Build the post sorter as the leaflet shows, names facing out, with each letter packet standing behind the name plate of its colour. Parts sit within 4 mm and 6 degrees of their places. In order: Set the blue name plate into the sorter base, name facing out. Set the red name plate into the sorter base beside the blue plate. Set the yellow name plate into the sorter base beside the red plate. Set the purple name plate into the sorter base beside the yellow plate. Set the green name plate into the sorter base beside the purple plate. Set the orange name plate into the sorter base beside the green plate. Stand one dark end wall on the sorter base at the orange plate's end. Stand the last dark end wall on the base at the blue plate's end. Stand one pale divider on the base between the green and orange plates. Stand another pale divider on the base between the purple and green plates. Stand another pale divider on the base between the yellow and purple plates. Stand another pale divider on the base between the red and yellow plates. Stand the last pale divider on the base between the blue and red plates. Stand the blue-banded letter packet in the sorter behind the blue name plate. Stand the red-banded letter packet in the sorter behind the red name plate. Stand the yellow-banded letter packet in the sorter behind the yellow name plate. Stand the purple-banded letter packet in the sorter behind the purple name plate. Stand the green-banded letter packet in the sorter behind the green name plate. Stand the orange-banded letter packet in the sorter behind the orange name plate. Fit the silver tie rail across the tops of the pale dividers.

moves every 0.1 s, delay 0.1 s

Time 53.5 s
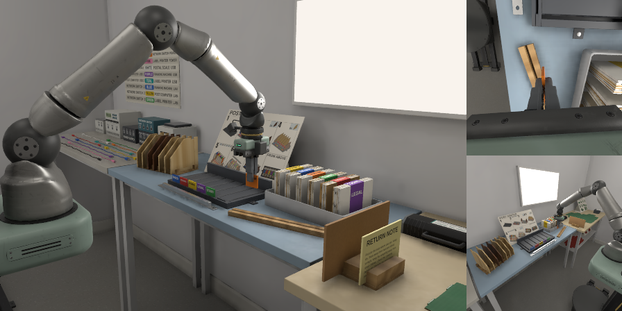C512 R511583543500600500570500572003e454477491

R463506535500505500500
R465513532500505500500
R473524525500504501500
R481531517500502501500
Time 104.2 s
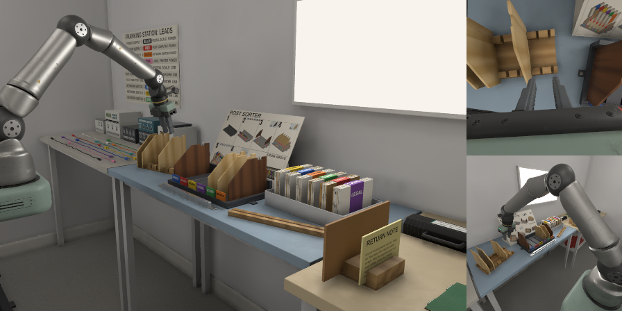C512 R431566666518596523579500438026e369470589

R487515513500499500500
R495514506
R499508502
hold
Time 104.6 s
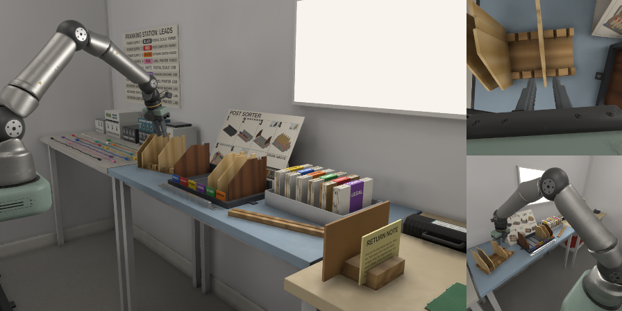C512 R424571673518596523580500440026e367473594

hold
hold
R505503507
R511507515
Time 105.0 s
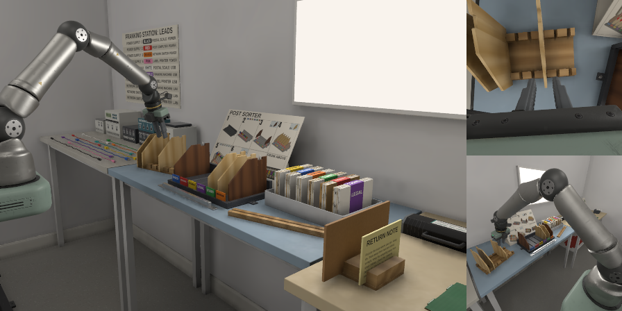C512 R424572673518596524580500440026e367473594

R518511523
R521511527
R517510523
R512508516
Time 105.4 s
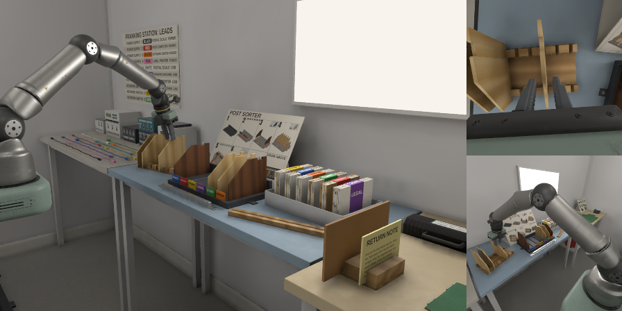C512 R432576684517596523580500440026e373484601

R506504508
R502503502
hold
hold
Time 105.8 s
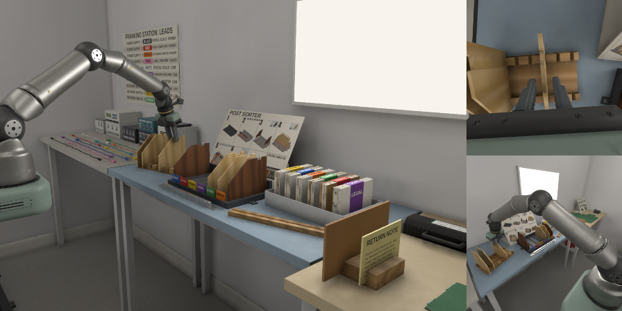C512 R434578686517596523580500440026e375489604

hold
R500500501500500500474
hold
hold
hold
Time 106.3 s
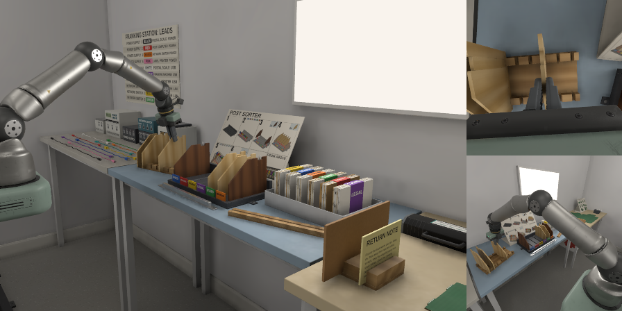C512 R434578687518596523580500440005e375489604

hold
hold
R499494500
R499488500
R500481500
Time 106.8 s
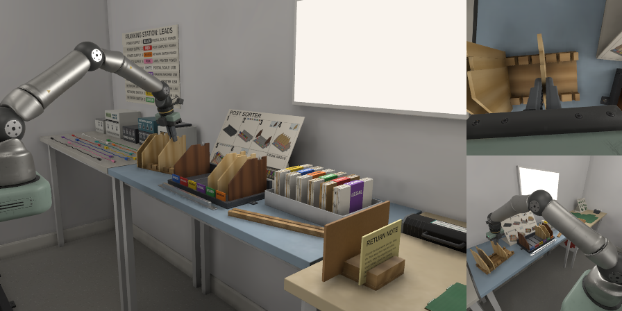C512 R434577687518596523580500440005e375489604

R500475500
R500463499
R500453499
R501448499
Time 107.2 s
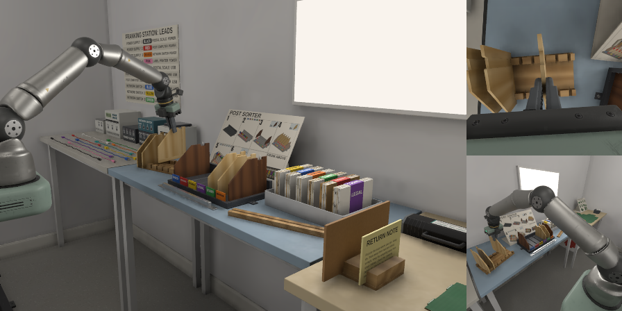C512 R434566687517596523580500440005e373485602

R503447496500501500500
R508452488
R514461478500502500500
R521474467501503500500
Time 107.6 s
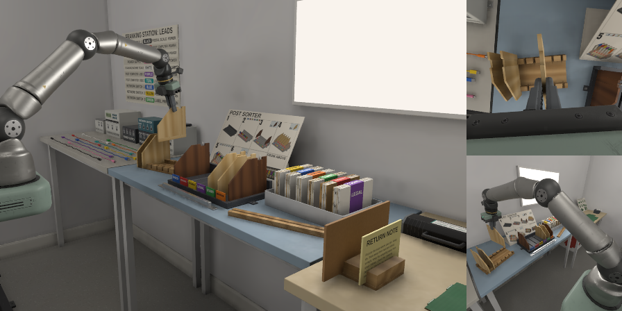C512 R436543684518596523579500439005e372479597

R525486458501503499500
R528494454500504499500
R528498453500504500500
R528500453500504500500
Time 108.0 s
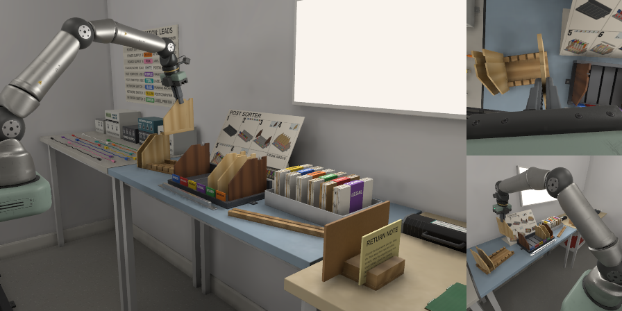C512 R446535666520595523576500435005e374471586

R529500453500504499500
R528500453500504499500
R529499453500504500500
R529500452500503500500
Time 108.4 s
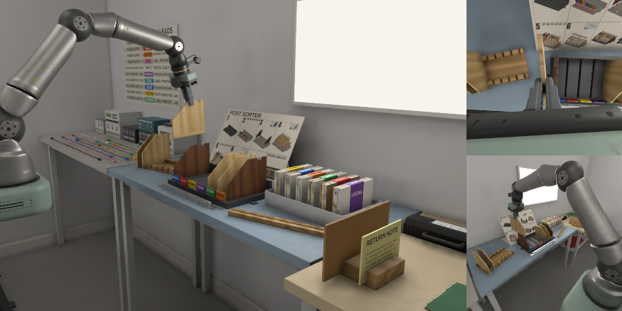C512 R459535645522595523572500431005e376466576

R528501453500503499500
R528504454501504499500
R528509455501504499500
R527519458500504500500
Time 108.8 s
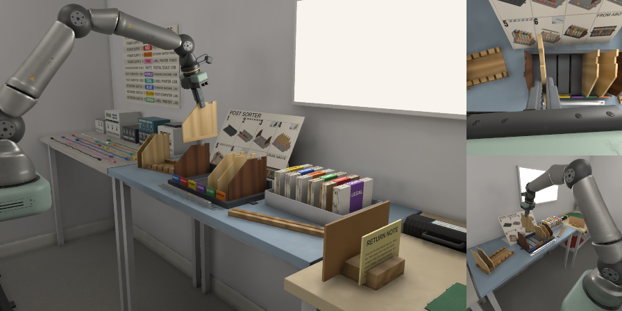C512 R472536624524595522568500427005e380464568

R524529464500503500500
R520540473500502499500
R515546481500502499500
R509549490
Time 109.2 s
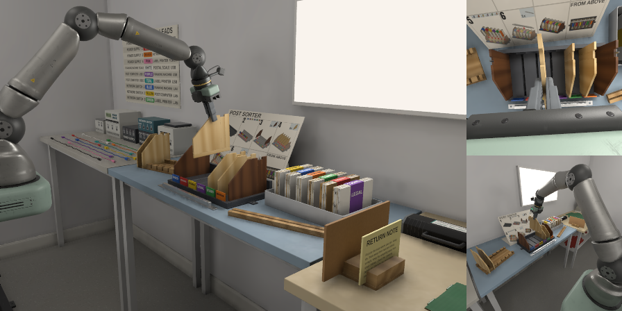C512 R483549608525594522565500424005e387467563

R506548496e516516507
R503536500
R501523501
R500511500
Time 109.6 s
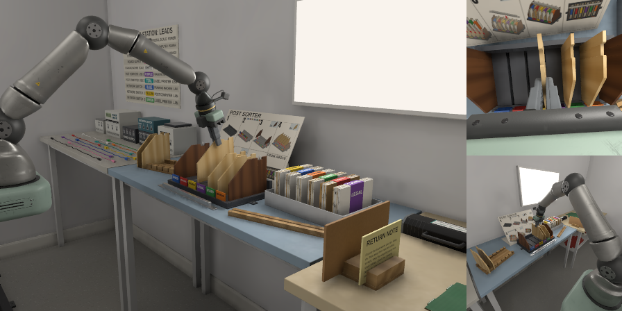C512 R486569606526594521564500423005e394474565

hold
R500500500
hold
hold
R501500502
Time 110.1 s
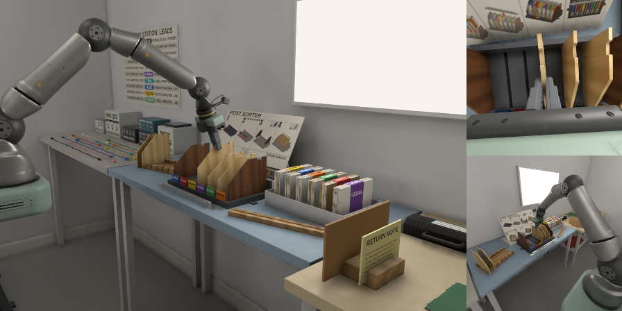C512 R486572606526594521564500423005e395475565

R503500503
R503501503
R501502501
R500503501501500500500
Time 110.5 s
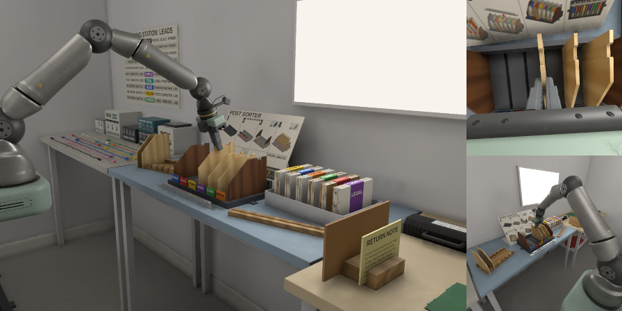C512 R487572606525594521564500423005e396476566

R500505500
R501505500
R500506501
R500506501
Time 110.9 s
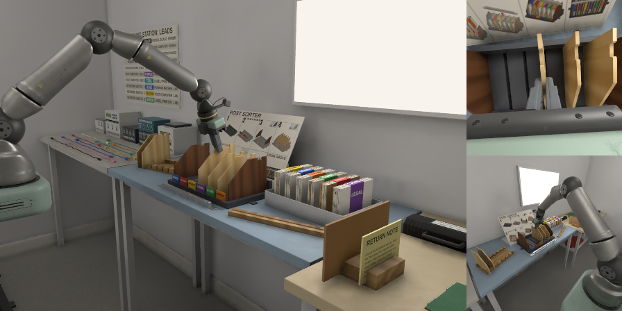C512 R487574606525594521564501423005e397477566

R501505501
R501505501500500501500
R502507502499500501500
R501508502499499501500
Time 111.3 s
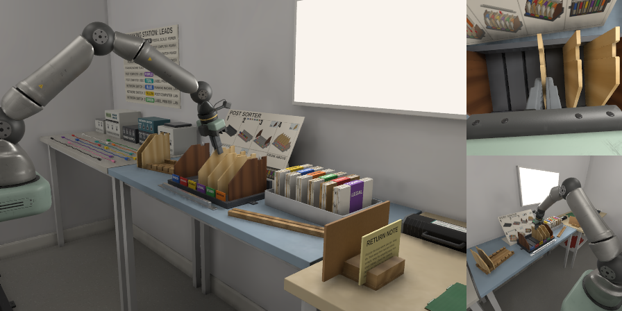C512 R487576606525595520563500423005e398478567

R501504502499499502500
R501503502
hold
R500501501
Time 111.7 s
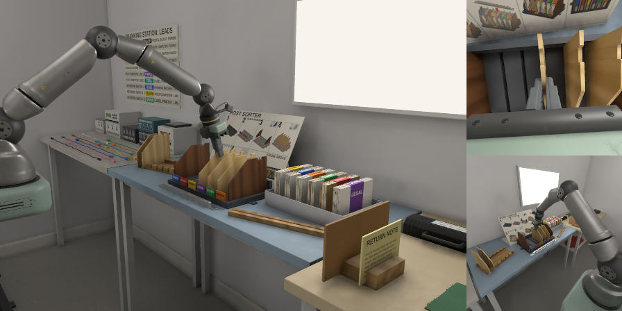C512 R488578607523596518563500423005e399480568

hold
R500500500500500500500
hold
hold
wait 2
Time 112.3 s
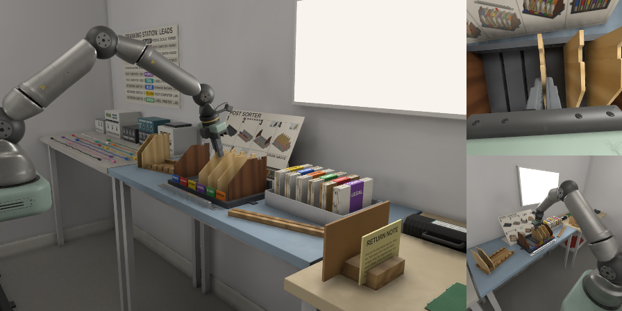C512 R488578607523596518563499423005e399480569

R500500500500500500510
R500500500500500500508
hold
hold
hold
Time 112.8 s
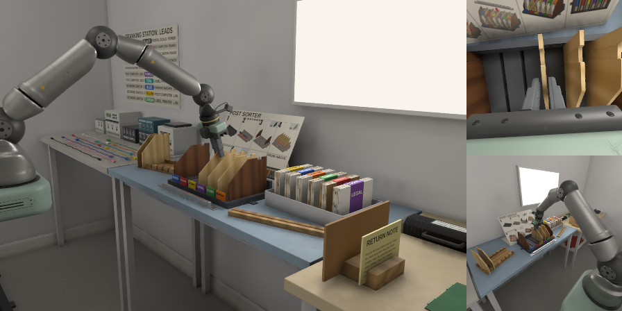C512 R488578607523596518563499423013e399480569

R501500500500499501500
R501495501
R500485500501500500500
R499476501
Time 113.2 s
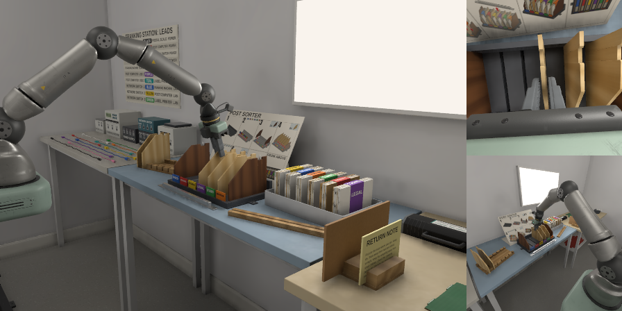C512 R488577607522596518564500423013e399480568

R497473502500500500500
R492477508
R482487517500498500500
R472496527500497500513
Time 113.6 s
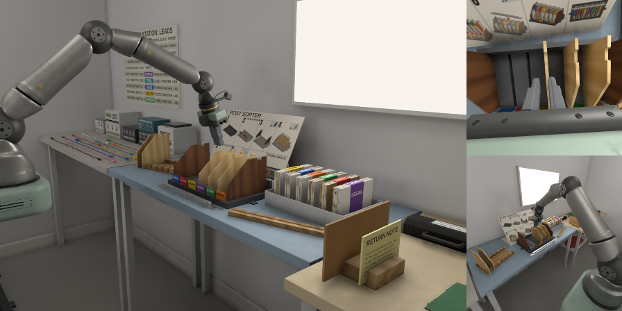C512 R486567609522596519564500423013e395476568

R465499534
R461499537500498500500
R461500538500497500500
R461500538500496500500
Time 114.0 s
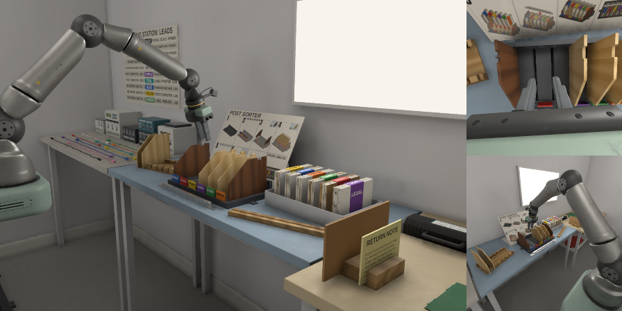C512 R471565623522596520567500426026e386471572

R460500538500496501500
R460500538500497501500
R461500538500497500500
R461500538500497500500
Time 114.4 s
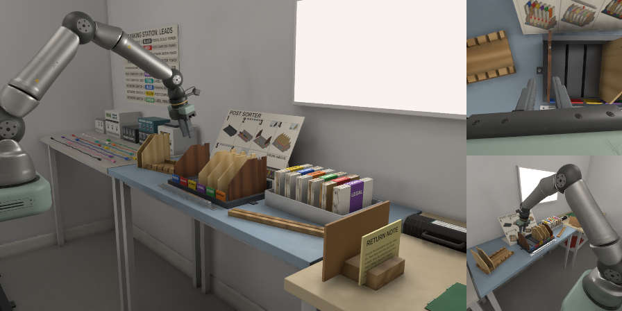C512 R454565640520596521571501429026e378468579

R461500538500497500500
R460500538500497500500
R460500538500497500500
R461500537500497500500
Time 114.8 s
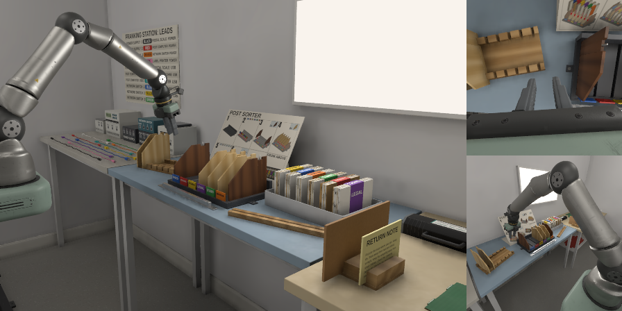C512 R436565657520596522574500433026e369468585

R461500538500497500500
R461500538500497500500
R460500538500497500500
R463501536500497500500
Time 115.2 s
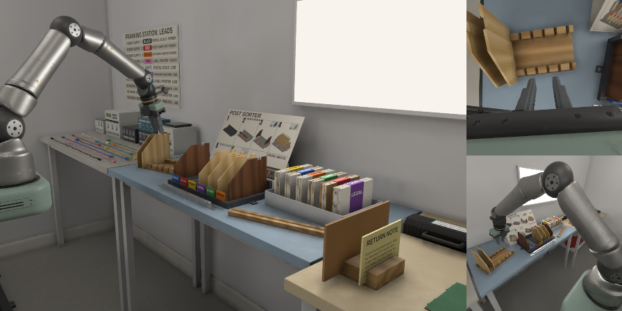C512 R418565674519596522577500436026e362470593

R468505531500497500500
R476510523
R486515513
R494514505
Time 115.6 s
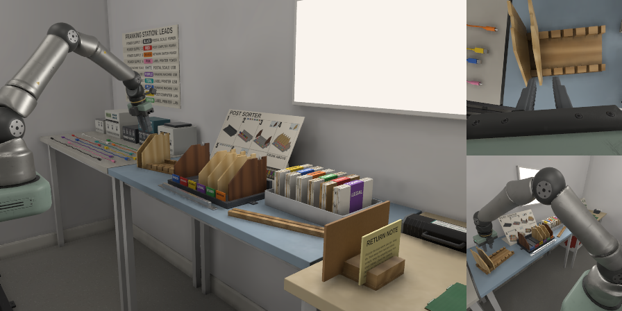C512 R404568688518596523579500439026e356475601

R499508501
hold
hold
R506503507
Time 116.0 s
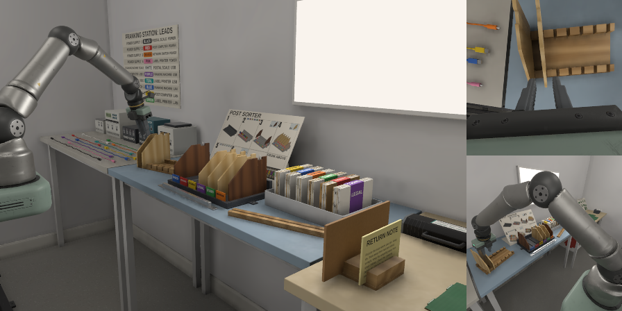C512 R402572689518596523579500439026e356477602

R512507515
R518511523
R520512527
R518511523
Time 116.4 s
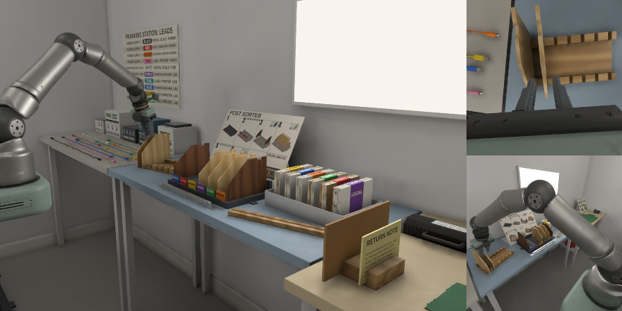C512 R407574695518596523579500439026e359483607

R512507516
R505504508
R502503503
hold
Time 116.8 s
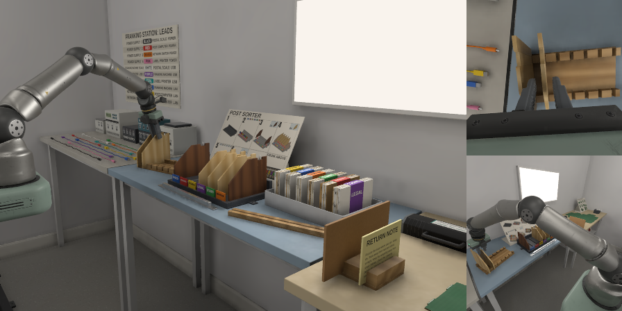C512 R413578703518596523579500439026e364493613

R500501500
R499501500500500500474
hold
hold
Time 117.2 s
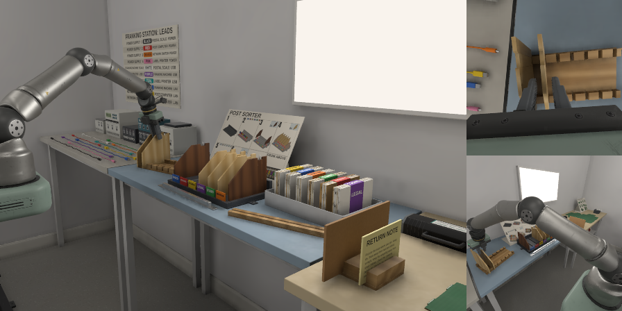C512 R413578703518596523579500439008e364494613

R500500500
hold
hold
R500494500
R500487500
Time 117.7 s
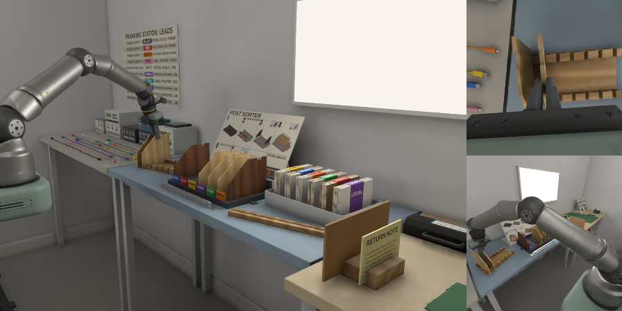C512 R413578703518596523579500439005e364494613

R500481500
R500475499
R500464500
R501453500
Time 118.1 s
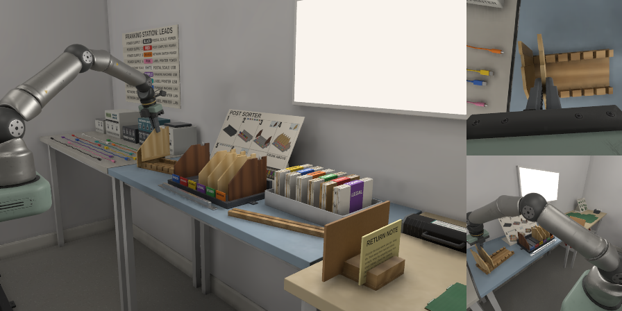C512 R413568703518596523579500439005e363491611

R501448499
R503448496
R508452488501501500500
R515461479
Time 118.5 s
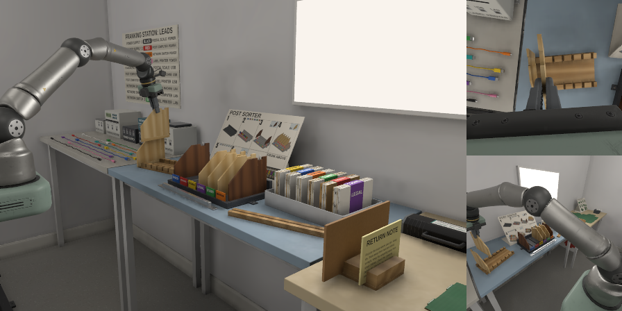C512 R414545702518596523579500439005e363486608

R523473468500502500500e502478480
R528486461500503500500
R531494457500503500500
R532498455500504499500
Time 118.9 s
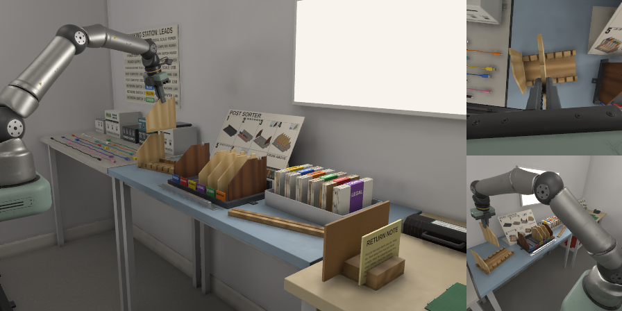C512 R424535687519595524577501436005e364476598

R532500455500504499500
R531500455500503500500
R532500455500503500500
R531500456500503499500
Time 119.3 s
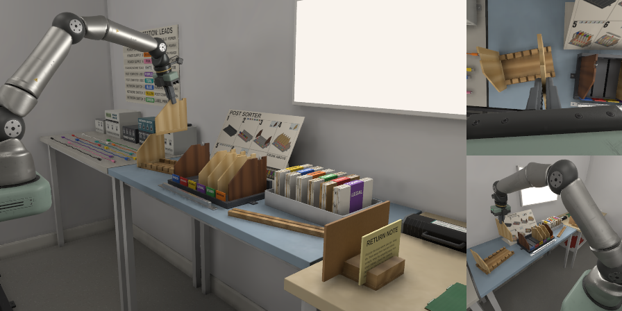C512 R439535666521595523574500432005e367468587

R531499456501503499500
R532500455500504500500
R532501455500504500500
R531501456500503500500
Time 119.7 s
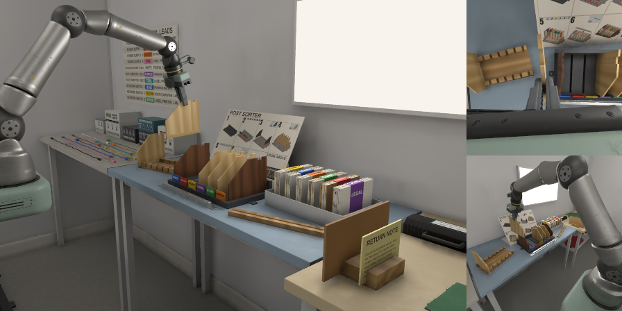C512 R453536646523595522570500428005e371464578

R531504456500503499500
R531510457500503499500
R529519461500503500500
R527529466500503500500
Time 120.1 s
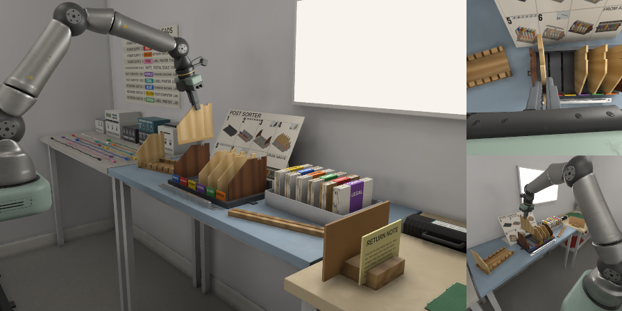C512 R467539627524595522566500425005e376463570

R522540474500503499500
R516546482
R510549491
R506547497
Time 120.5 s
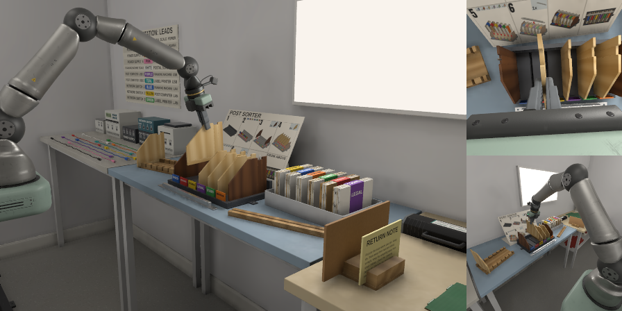C512 R476557616526594521564500423005e384467569

R503536500e512513508
R501524501e507509506
R500511501e503505503
R500503500e501501501
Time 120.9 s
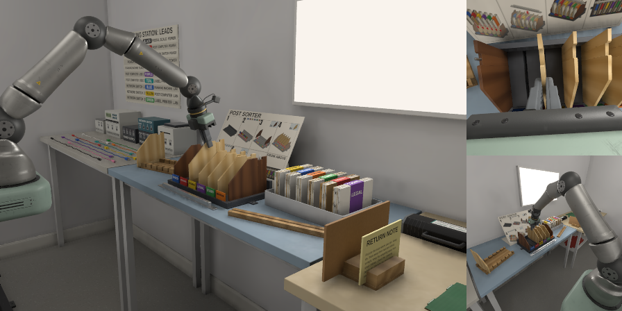C512 R477572616526594521564500423005e389473572

hold
hold
R500500500501500500500
R501500501
